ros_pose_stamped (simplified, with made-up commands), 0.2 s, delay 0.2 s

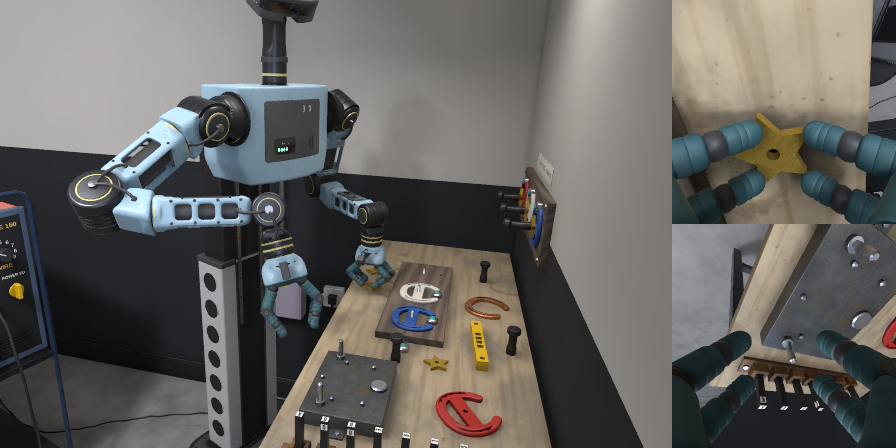R 391 -289 146, 38 -6 -92, 60 77 20, 44, tips 19 -30 131, 19 30 131, -19 30 131, -19 -30 131. L 237 189 6, 0 0 -100, -97 -24 0, 22, tips 19 18 109, 19 -20 109, -19 -20 109, -19 19 109. Base. Camera 947 -898 609, -58 75 -30, 79 62 3
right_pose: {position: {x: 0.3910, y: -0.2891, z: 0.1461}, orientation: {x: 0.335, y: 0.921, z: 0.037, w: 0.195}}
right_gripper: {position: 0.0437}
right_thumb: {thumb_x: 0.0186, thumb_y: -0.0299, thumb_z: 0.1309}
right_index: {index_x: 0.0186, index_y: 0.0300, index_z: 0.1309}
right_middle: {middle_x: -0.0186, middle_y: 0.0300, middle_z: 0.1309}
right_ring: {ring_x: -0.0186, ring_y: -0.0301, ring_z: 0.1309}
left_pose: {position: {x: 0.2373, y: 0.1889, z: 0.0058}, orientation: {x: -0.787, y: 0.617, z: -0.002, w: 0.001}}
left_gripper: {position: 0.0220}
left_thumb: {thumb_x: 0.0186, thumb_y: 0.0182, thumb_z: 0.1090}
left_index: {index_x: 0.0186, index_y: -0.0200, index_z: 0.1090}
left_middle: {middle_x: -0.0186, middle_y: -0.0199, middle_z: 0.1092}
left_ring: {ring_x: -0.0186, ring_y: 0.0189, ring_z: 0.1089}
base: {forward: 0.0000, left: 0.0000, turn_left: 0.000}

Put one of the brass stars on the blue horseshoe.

right_pose: {position: {x: 0.3907, y: -0.2892, z: 0.1462}, orientation: {x: 0.335, y: 0.921, z: 0.037, w: 0.195}}
right_thumb: {thumb_x: 0.0186, thumb_y: -0.0296, thumb_z: 0.1310}
right_index: {index_x: 0.0186, index_y: 0.0304, index_z: 0.1309}
right_middle: {middle_x: -0.0186, middle_y: 0.0304, middle_z: 0.1309}
right_ring: {ring_x: -0.0186, ring_y: -0.0304, ring_z: 0.1310}
left_pose: {position: {x: 0.3031, y: 0.1556, z: 0.0683}, orientation: {x: -0.801, y: 0.593, z: -0.082, w: 0.026}}
left_gripper: {position: 0.0071}
left_thumb: {thumb_x: 0.0186, thumb_y: 0.0132, thumb_z: 0.1060}
left_index: {index_x: 0.0186, index_y: -0.0126, index_z: 0.1046}
left_middle: {middle_x: -0.0186, middle_y: -0.0125, middle_z: 0.1047}
left_ring: {ring_x: -0.0186, ring_y: 0.0123, ring_z: 0.1049}
base: {forward: 0.0000, left: -0.0001, turn_left: 0.000}
